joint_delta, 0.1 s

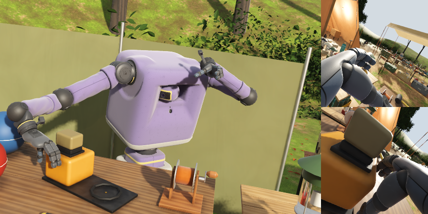R joints 17 67 24 51 101 -76 -62, 443 -697 82, 21 16 -96, 93 26 25, 83, tips 17 -11 104, 26 92 107, 7 92 107. L joints 86 18 -57 135 20 -88 130, 459 -42 383, 34 -89 -30, -94 -30 -19, 83, tips 17 11 104, 26 -92 107, 7 -92 107. Torso joints 249. Camera 1522 -1033 617, -78 57 -27, 56 82 12

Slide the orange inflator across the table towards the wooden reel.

R467494526533499506517500i500500500m500500500 L500501501501500500500500
